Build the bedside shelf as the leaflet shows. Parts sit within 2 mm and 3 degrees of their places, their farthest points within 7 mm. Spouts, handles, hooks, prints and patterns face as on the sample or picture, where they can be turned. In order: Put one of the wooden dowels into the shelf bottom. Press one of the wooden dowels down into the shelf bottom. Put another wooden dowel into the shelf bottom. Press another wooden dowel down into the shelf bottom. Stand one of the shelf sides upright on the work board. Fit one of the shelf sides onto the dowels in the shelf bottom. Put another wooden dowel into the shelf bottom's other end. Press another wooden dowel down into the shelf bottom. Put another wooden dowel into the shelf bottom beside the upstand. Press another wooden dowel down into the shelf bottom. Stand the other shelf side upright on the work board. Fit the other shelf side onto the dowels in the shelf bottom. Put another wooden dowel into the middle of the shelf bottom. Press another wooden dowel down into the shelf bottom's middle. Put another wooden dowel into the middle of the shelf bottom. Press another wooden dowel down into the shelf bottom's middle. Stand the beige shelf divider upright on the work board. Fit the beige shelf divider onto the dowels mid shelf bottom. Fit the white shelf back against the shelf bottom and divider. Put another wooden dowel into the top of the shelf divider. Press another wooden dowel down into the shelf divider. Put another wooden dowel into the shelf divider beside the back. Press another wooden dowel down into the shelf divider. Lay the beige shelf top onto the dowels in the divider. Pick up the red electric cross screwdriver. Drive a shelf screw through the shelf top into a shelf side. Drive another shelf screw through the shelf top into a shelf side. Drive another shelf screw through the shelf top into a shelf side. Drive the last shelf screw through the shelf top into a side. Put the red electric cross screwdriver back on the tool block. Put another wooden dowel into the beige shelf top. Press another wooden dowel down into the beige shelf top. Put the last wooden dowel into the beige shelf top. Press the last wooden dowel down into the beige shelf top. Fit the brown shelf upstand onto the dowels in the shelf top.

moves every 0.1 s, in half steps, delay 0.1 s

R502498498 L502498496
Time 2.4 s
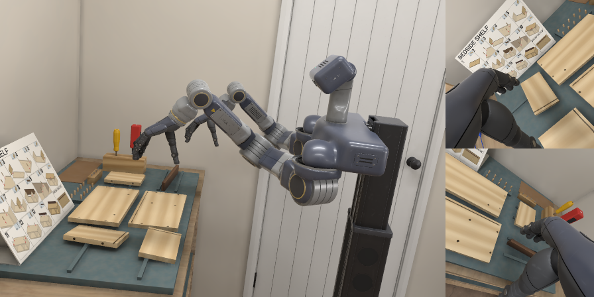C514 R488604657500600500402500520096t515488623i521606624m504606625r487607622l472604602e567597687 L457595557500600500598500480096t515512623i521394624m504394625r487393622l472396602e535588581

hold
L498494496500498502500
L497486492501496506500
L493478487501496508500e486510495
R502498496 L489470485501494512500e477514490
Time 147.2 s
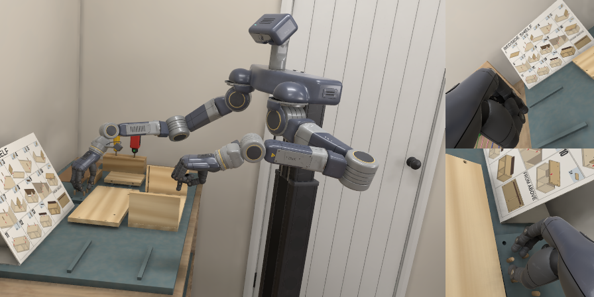C514 R381655638501600500434500425019t515529625i524564626m506564625r490540566l479539559e461603702 L477608535458591501591542498000t521456580i518452625m506456574r490460566l478461560e600582530

hold
hold
R502510502t500506500i500495500m500495500
R504520502
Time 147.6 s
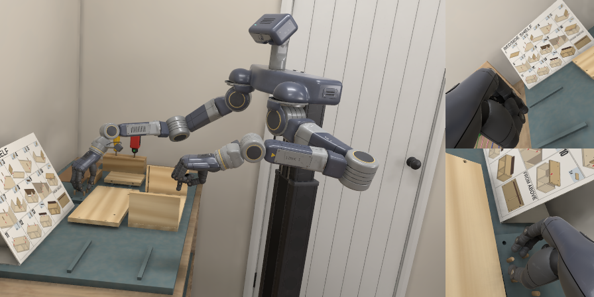C514 R381655638500600500434500425019t515529625i524564626m506564625r490540566l479539559e461603702 L477608535458591501591542498000t521456580i518452625m506456574r490460566l478461560e600582530

R504518502t500506500i500494500m500495500
R504512502t500505500i500494500m500495500
Rt500505500i500494500m500495500
R502500500t500505500i500494500m500495500
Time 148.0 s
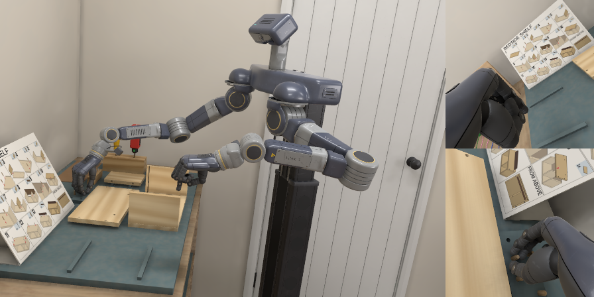C514 R381659638500600500434500425005t515537625i524556626m506557625r490540566l479539559e462604701 L477608535458591501591542498000t521456580i518452625m506456574r490460566l478461560e600582530

Rt500505500i500495500m500495500
Rt500503499i499497499m500499500
Ri499498499r500500499l500500499
Rm500500499r500500498
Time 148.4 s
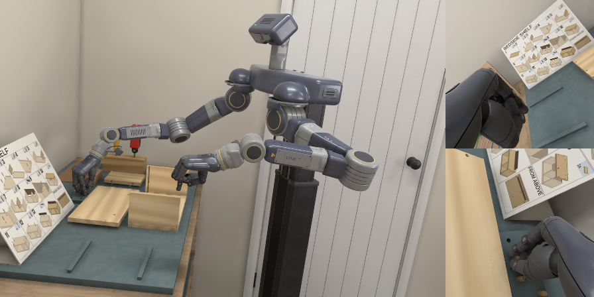C514 R381659638500600500434500425000t515539625i524552626m506554626r490540566l479539559e462604701 L477608535458591501591542498000t521456580i518452625m506456574r490460566l478461560e600582530

Rt501503499i500500499l500500498
Ri500501499
hold
hold
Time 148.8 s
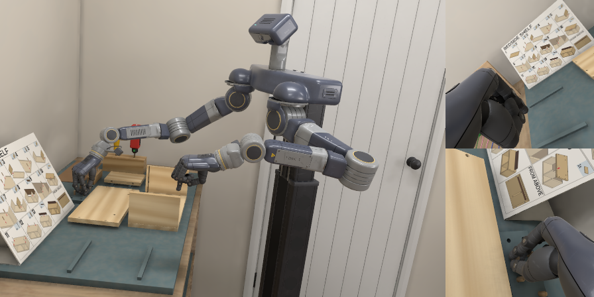C514 R381659638500600500434500425000t514539625i523550626m506555625r490540564l479539558e462605701 L477608535458591501591542498000t521456580i518452625m506456574r490460566l478461560e600582530

hold
hold
R502498504
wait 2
R502496504
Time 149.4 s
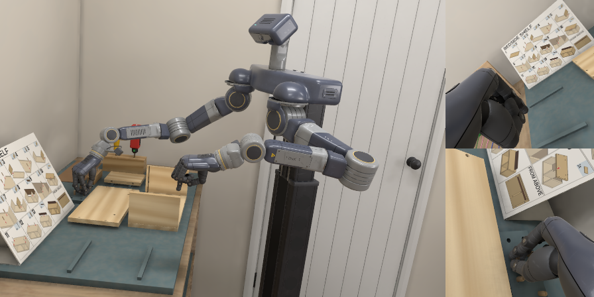C514 R381659638500600500434500425000t514539625i523550626m506555625r490540564l479539557e462605701 L477608535458591501591542498000t521456580i518452625m506456574r490460566l478461560e600582530

R502492504
R500482502
R502472502i501503500r500501499
R510464501500498500500
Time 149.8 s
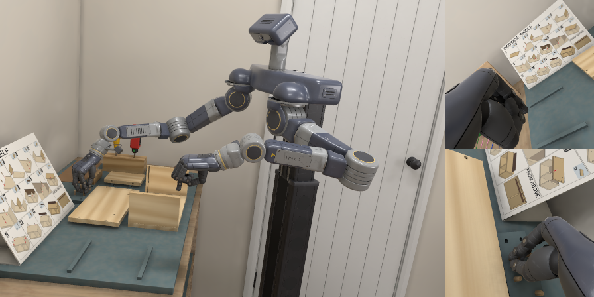C514 R381657638500600500434500425000t515539625i523549625m506555626r490540564l479539557e462604702 L477608535458591501591542498000t521456580i518452625m506456574r490460566l478461560e600582530

R522462500500496500500
R550470499500488500500e513506531
R579482498500482500500
R601492498500476498500
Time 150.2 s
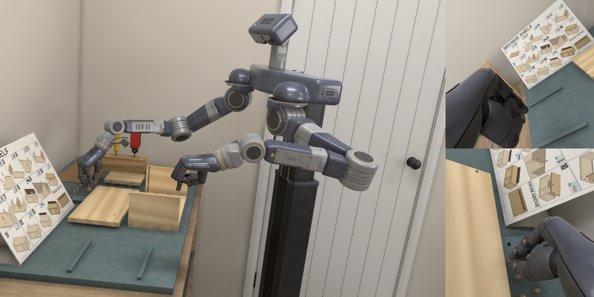C514 R388650638499600500439500421000t515539625i523549625m506555626r490541563l479539557e463604706 L477609535458591501591542498000t521456580i518452625m506456574r490460566l478461560e600582530

R611496497500474498500
R613498495500472498500e551534533
R613500495500472500500e549530531
R613500497500472500500e552530525
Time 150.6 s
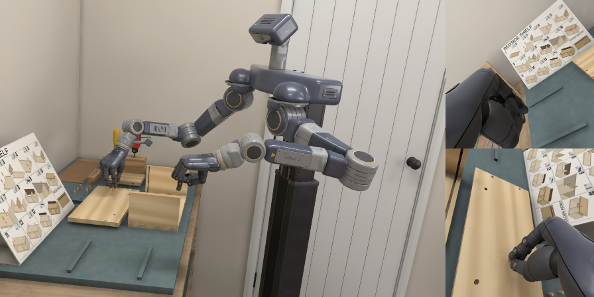C514 R412649637499600500455500411000t515539625i523549625m506555626r490541563l479539557e473612715 L477608535458591501591542498000t521456580i518452625m506456574r490460566l478461560e600582530

R615500497500472498500e552530519
R615502497500472498500e553528515
R613504495500472498500e553528513
R613506495500472498500e555526510
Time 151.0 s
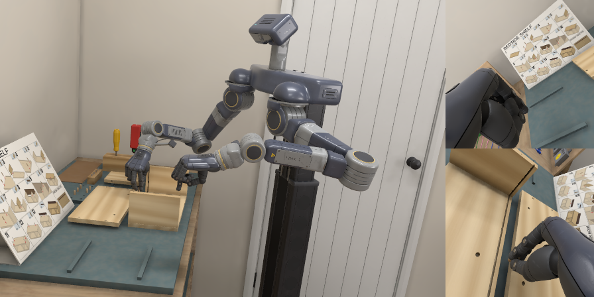C514 R436649636499600500474500403000t515539625i523549625m506555626r490541563l479539557e485619720 L477608535458591501591542498000t521456580i518452625m506456574r490460566l478461560e599582530

R613510497500472498500e559524508
R609512497500474498500e560520506
R601514496500476498500e552516507
R577510498500482498500
